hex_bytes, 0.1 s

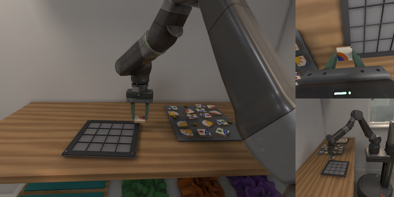R -26 322 649, 1 100 -1, -100 1 3, 47. Base. Camera 387, 1 34 94, 100 -3 0

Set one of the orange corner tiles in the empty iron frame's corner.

8048B98398168067E4A71800800800
